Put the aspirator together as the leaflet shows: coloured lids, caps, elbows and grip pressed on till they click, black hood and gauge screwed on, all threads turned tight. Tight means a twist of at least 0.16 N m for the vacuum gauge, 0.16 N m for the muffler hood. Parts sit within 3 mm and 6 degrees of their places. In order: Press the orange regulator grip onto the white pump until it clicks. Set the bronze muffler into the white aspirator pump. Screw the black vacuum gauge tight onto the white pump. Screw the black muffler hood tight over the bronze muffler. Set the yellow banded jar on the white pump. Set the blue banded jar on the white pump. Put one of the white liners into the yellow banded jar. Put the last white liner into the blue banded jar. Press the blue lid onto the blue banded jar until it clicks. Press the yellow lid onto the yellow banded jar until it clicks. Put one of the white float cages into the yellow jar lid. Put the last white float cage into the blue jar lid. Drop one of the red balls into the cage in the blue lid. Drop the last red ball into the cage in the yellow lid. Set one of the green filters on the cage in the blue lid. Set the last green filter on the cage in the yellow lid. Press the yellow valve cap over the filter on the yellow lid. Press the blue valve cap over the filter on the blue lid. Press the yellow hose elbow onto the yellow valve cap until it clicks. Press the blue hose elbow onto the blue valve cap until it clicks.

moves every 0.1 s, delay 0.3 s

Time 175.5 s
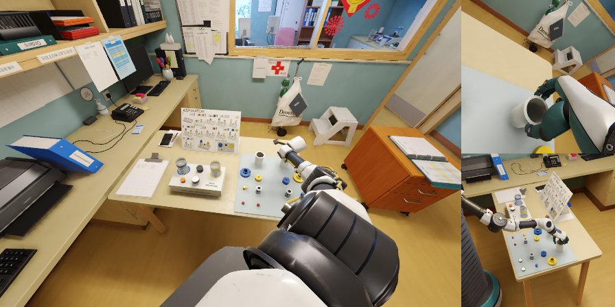C545 R588676416500600500539500592052t515513624i523582626m506578626r490540566l479539560e570602315 E457545

R499496498t500504500i500499500m500499500
R499491498t500509500i500498500m500497500r500500498l500500499
R498483498t501514499i500496499m500495499r500500497l500500497
R495470497i499495499m500495499l501500497
R489459496t501512499i499492499m500493499r500500497
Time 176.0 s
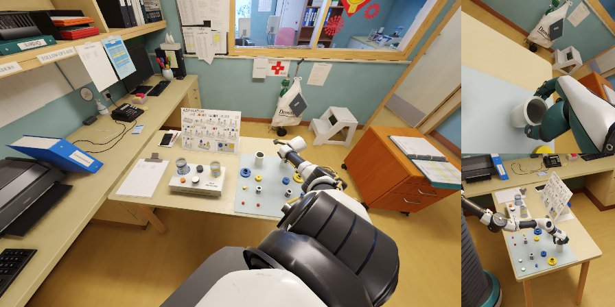C545 R588676416500600500539500592051t515511624i524577626m506578625r490540566l479539560e570602315 E457545

R476455493r500500497l501501498
R464458490m500493499l501500498
R454465488r500500497l500500498
R449471487499500500500r500500497l500500498
R446477486
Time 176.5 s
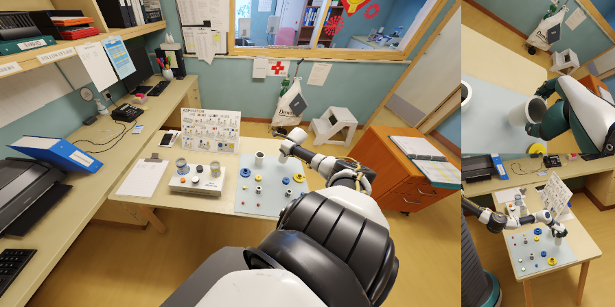C545 R584662415500600501539499592047t515515624i524576626m506577625r490540562l479540556e582591313 E457545

R445481486r500501497l500501498
R445485486
R444486487
R444487487r499501499l500501499
R445487487
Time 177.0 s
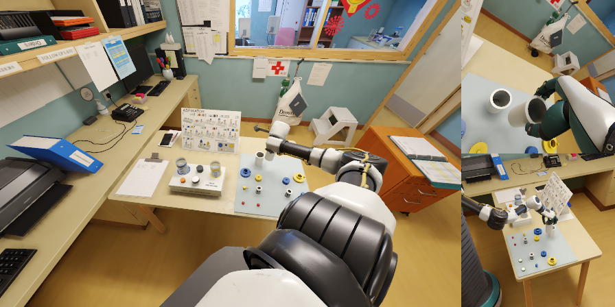C545 R560649409501600500539499592047t515514625i524576626m506576625r490540559l479540553e586583314 E457545

R445488487
R445488487r500501499l500501499
R444488487
R445487487
R445488487
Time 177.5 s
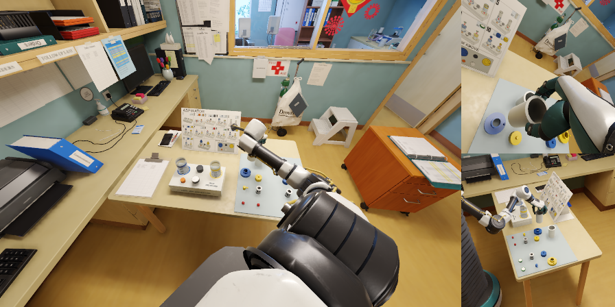C545 R529642403500600500539500592047t515514625i524576626m506576625r490542557l478542552e567607313 E457545

R445488486
R445489486
R445490486
R448493488
R454495489
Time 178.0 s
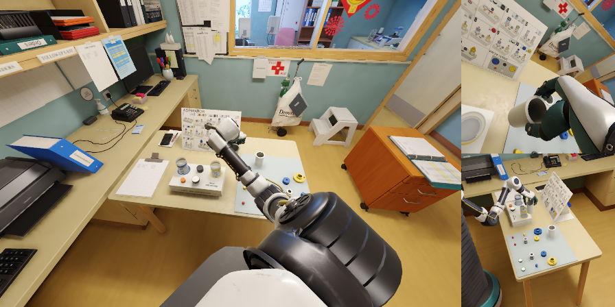C545 R502637397500600500539500592047t515514625i524576626m506576625r490542556l478542551e534621311 E457545

R467499491
R480502494
R492502497
hold
hold
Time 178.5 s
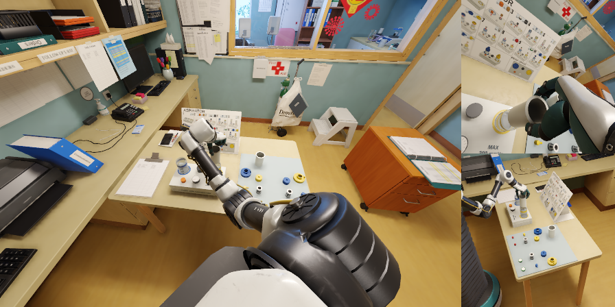C545 R480635392500600500539500592047t515514625i524576626m506576625r490542556l478542551e508621307 E457545

R500498498
hold
hold
R502501499
R503503499
R505506499
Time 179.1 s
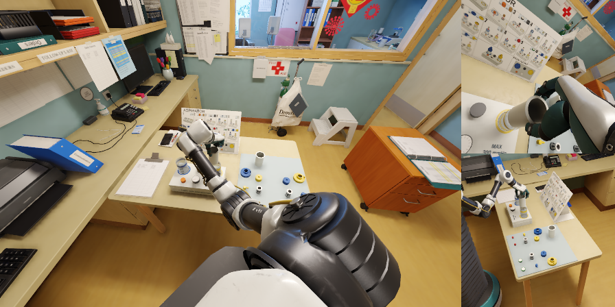C545 R479636392500600500539500592047t515514625i524576626m506576625r490542556l478542551e506621306 E457545

R505508499
R504508499
R501507499
R500507498
R499508498
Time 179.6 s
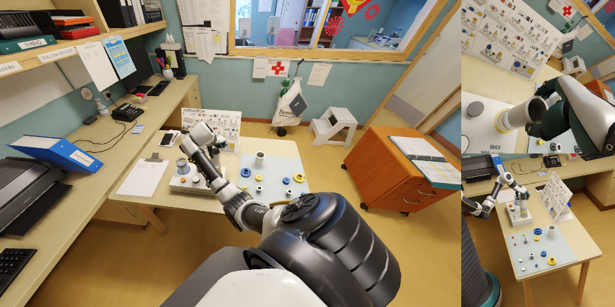C545 R480639392500600500539500592047t515514625i524576626m506576625r490542556l478542551e508622306 E457545

R499512498
R498517499
R498523499
R497527499
R498526498
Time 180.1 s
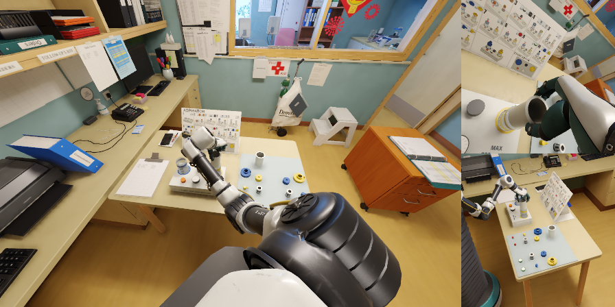C545 R480645392500600500539500592047t515514625i524576626m506576625r490542556l478542551e509623304 E457545

R498521498
R498513499
R499508499
hold
R500500498
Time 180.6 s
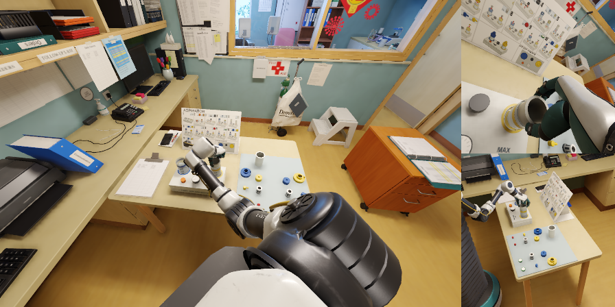C545 R479658392500600500539500592047t515514625i524576626m506576625r490542556l478542551e510625301 E457545

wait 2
Rt500506499i500497499m500497499
R500497499t500501500i500499500m500499500
Rt500498500i500502500m500502500
Rt500496500i500504500m500504500
Rt500490500i500512500m500512500r500499502l500499501
Rt500485500i500517500m500516500r500497503l501498504
Rt500489500i500512500m500512500r500499506l500498503
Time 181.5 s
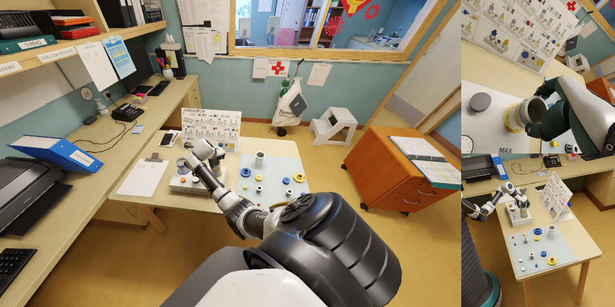C545 R479659392500600500539500592049t515513624i524577626m506577625r490542556l478542551e509625301 E457545

R500497498t500497500r500499504l501498505
R500492498m500501500r500500503l500500503
R501486499r500500502l500500503
R507476502501499500500r500500502l500500502
R516471506501497500500r500500502
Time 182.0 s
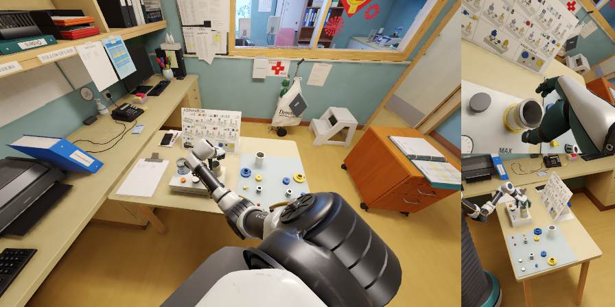C545 R479659392500600500539500592079t515499625i524593626m506593625r490540561l478540555e510625301 E457545

R531476512500494500500r500500502l501500501
R543487517499491500500r500500502l501500501
R549497520500489500500r500500502
R549502520500489500500
R548505520500489500500l500499501
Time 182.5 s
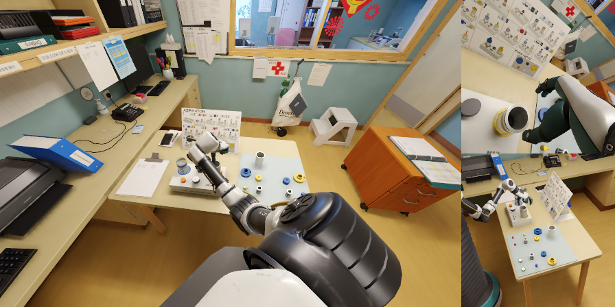C545 R485649395500600501535499594077t515501625i524593626m506593625r490540564l478540558e516625305 E457545

R548506520500489500500
R548507519501490500500
R549507520501490500500
R549508520500489500500
R548508520500489501500
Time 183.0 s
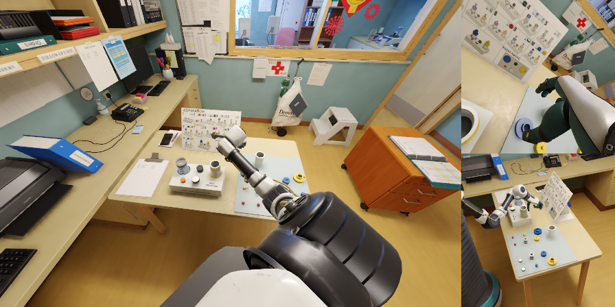C545 R510651405500600500517500599077t515501625i524593626m506593625r490540566l479539560e543620311 E457545

R548511519501489500500
R546515519501490500500
R539521516501492500500
R529524513501494500500
R516521507501496500500
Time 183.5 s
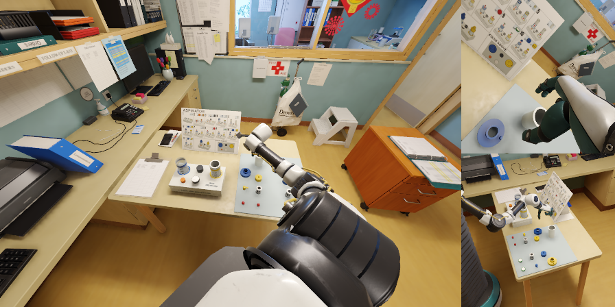C545 R534657415500600500498500600077t515501625i524593626m506593625r490540566l479539560e564607315 E457545

R507516502
R501507499
hold
hold
hold
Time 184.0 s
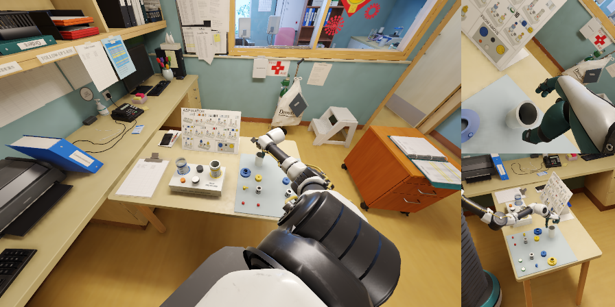C545 R548668421500600500488500599077t515501625i524593626m506593625r490540566l479539560e563606318 E457545

hold
hold
R499498499
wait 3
R499501498499500500500t500503500i500496500m500495500
R499504499
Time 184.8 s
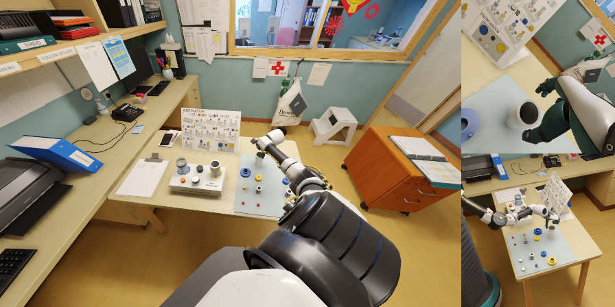C545 R547669421500600501488499599077t515501625i524593626m506593625r490540566l479539560e562606318 E457545

R498507499t500503500i500496500m500495500
R499508499500500499500t500503500i500496500m500495500
R499509498t500503500i500496500m500495500
R499509498t500503500i500496500m500495500
R500508498t500503500i500496500m500495500
R500506499t500503500i500496500m500495500
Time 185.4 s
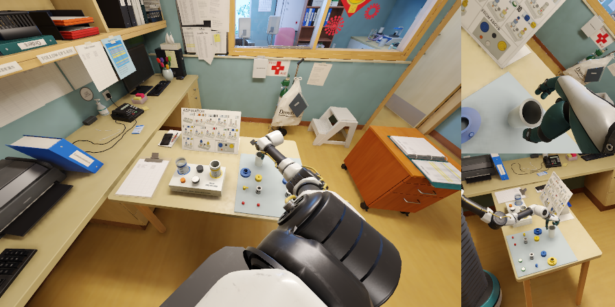C545 R547671421500600499488500599070t515504625i524589626m506588625r490540566l479539560e559607318 E457545

R499503499t500503500i500496500m500495500
Rt500504500i500495500m500495500
Ri500495500m500495500
Rt500504500i500495500m500495500
Rt500499500i500495500m500499500
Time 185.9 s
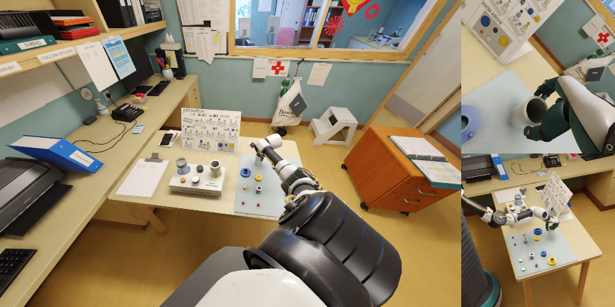C545 R547676421500600499488501599057t515508625i524582626m506579625r490540566l479539560e556609319 E457545

Ri500494500
Ri500494500
R500496498t500505499i500499499m500497499
R500491498t501511499i499499499m500495499r500501498l500501498
R498483498t501516499i499497499m500494498r500500497l501500497
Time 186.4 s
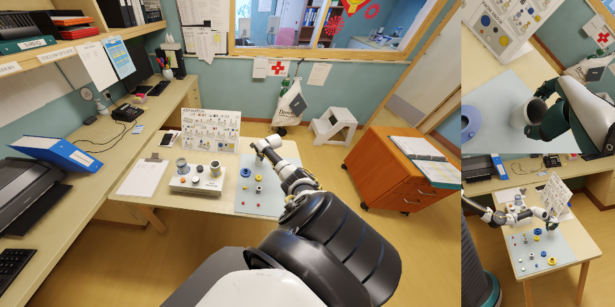C545 R547676421500600500488501599051t515509625i524575626m506576626r490540566l479539560e556609319 E457545

R488472499t501512499i499495499l501501497
R477464499t500512499i499493499m500492498r500500497l501501497
R462463499t500511499r500500497
R452469498l500500498
R444475499r500500497l500500498
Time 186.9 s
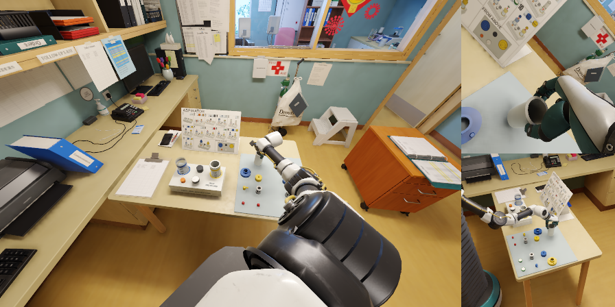C545 R546671421500600500488501599047t516513624i524575625m506575625r490540563l479539557e559608318 E457545

R443479499
R442482499r500501497l500501498
R442482499
R442484497
R443484495r500501498l500501498
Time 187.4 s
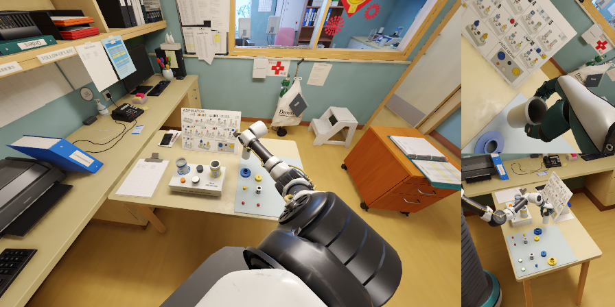C545 R523657422501600500488500599047t516512624i523574625m506574625r490540559l479540554e549610320 E457545

R443484492
R444483490
R444484487t499512499r499501499
R444484484
R444484482
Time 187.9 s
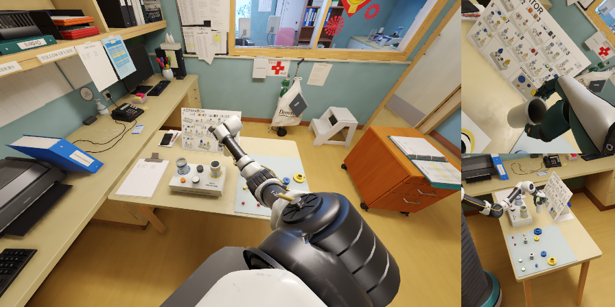C545 R494649421500600500488501599047t516512624i523574625m506574625r490542557l478542551e525612322 E457545

R445484480
R447484478
R447484477
R447485476
R448486476
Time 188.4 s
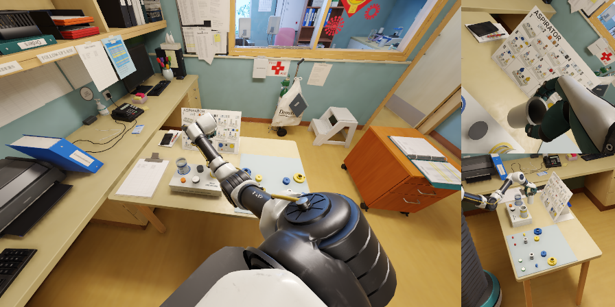C545 R466642414501600500488500599047t515512624i523574625m506574625r490542556l478542551e503610319 E457545

R450489476
R454492479
R467497485
R479501490
R492502494
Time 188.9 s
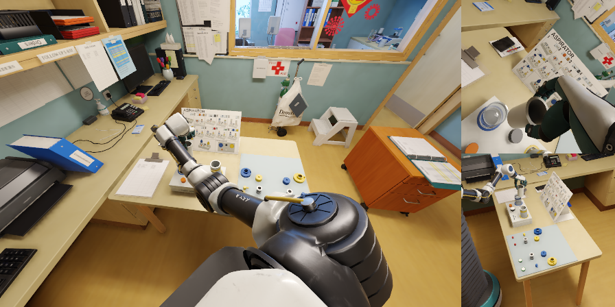C545 R440636403501600500488501599047t515512624i523574625m506574625r490542556l478542551e485604313 E457545

R497499497500500501500
hold
hold
Rt501512499i500494499r500501500
R500499499
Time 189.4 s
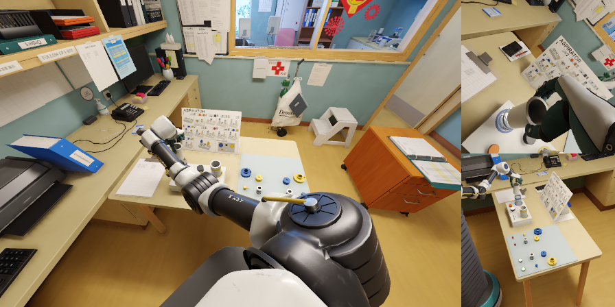C545 R430636399501600500488501599047t515512624i523574625m506574625r490542556l478542551e479601310 E457545

R501501500
R503504502
R504507504
R504508503
R502507501
R500507499501500500500
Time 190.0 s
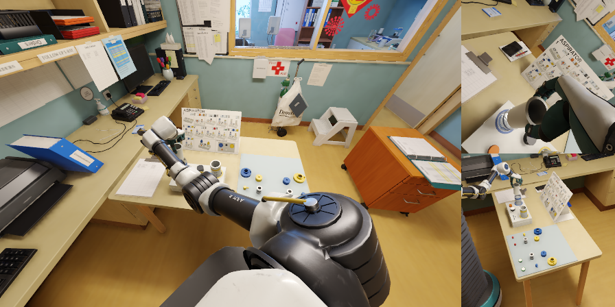C545 R430637400500600500488500599047t515512624i524574625m506574625r490543556l478542551e479601311 E457545

R499507498
R499510497
R499514497
R498520497
R497525497
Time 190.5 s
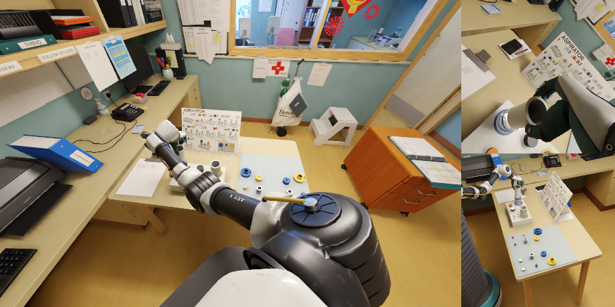C545 R431642401500600500488500599047t515512624i524574625m506574625r490543556l478542551e480601311 E457545

R497527497
R498524497
R498517497
R499510497
R499504498t502512499
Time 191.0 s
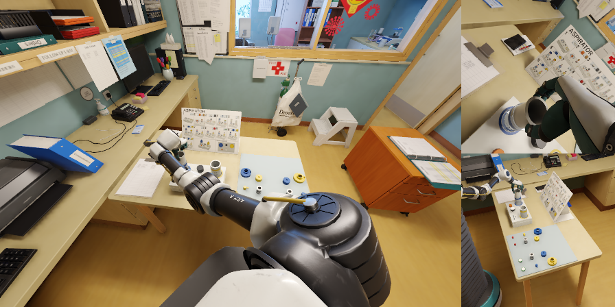C545 R430653400500600500488500599047t515512624i524574625m506574625r490543556l478542551e480602311 E457545

hold
hold
R500498498
hold
hold
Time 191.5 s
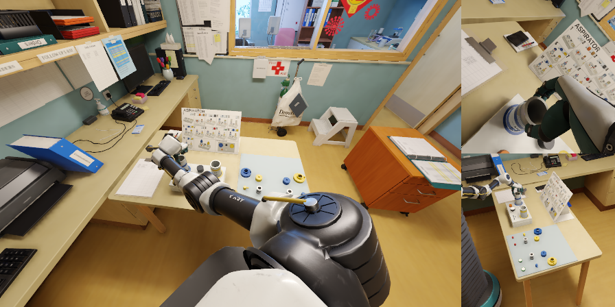C545 R429659400500600500488500599047t516512624i524574625m506574625r490543556l478542551e479601311 E457545

hold
hold
R501498498
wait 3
R500497498t500509500i499496500m500494499
Rt500503500i500499500m500498500
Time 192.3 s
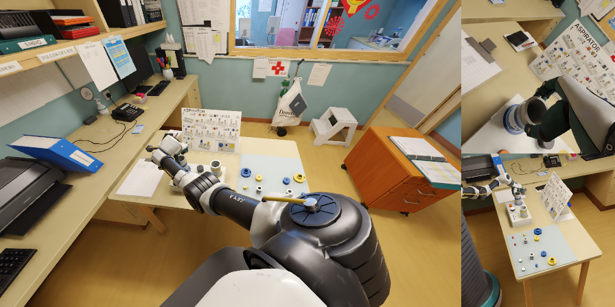C545 R429659400500600500488500599047t516512624i524574625m506574625r490543556l478542551e480601311 E457545

Rt500499500i500501500m500501500
Rt500497500i500503500m500503500
Rt500495500i500505500m500505500
Rt500495500i500510500m500510500r500498504l500498504
Rt499497500i500507500m500507500r500499503l500499503
R500496499t499500500r500498507l501498506
R500491499t499503500
R502484499r500500504l500500503
